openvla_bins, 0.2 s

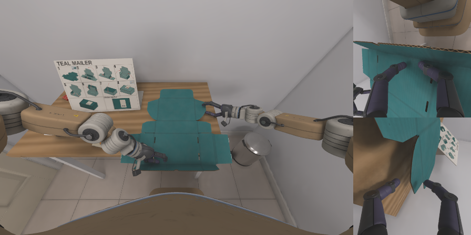R 170 -50 684, -79 -15 59, -42 -57 -71, 53, tips 0 -35 146, 0 34 146. L -74 201 546, 53 52 67, -85 33 42, 25, tips 0 21 147, 0 -20 146. Base. Head 0 52. Camera 1435, 0 -62 -79

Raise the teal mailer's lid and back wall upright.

111 128 128 130 128 126 108 128 128 128 128 128 128 128 128 128 128 128 128 56 128 127 128 128 128 128 128 128 128 128 128
